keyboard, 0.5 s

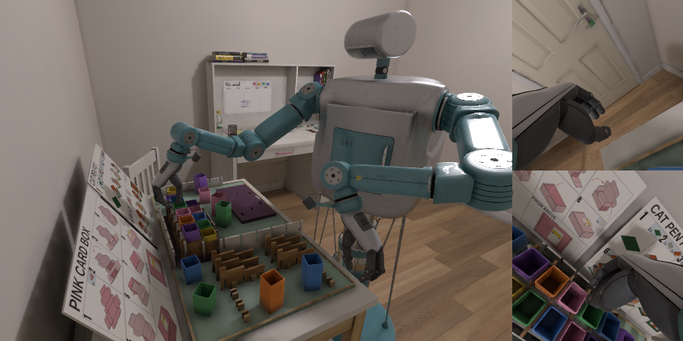R -261 422 786, 21 97 11, -87 24 -43, 14, tips 15 32 124, 24 62 125, 6 61 126. L 239 437 497, 0 100 0, -54 0 84, 25, tips 15 -27 124, 24 -67 125, 7 -67 125. Base. Camera 564, 1 37 93, 100 -2 0

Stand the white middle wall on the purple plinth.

R> a13 f8 s16
